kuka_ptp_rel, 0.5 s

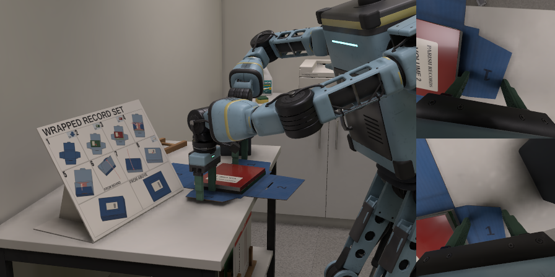R joints 97 64 -115 119 68 -63 -83, 357 -313 23, 0 1 -100, -58 -81 -1, 70. L joints 84 1 -85 57 69 -81 21, 529 -14 23, -1 -2 -100, 58 82 -2, 71. Torso joints 476. Base. Camera 797 1501 564, -17 -95 -24, -98 18 -1

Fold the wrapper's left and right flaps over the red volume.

R: PTP_REL {A1 1.13, A2 0.67, A3 0.80, A4 1.24, A5 1.11, A6 -1.53, A7 -0.15}
R: GRIP(69.7)
L: PTP_REL {A1 0.78, A2 0.51, A3 0.48, A4 2.00, A5 0.25, A6 -1.35, A7 1.18}
L: GRIP(70.0)
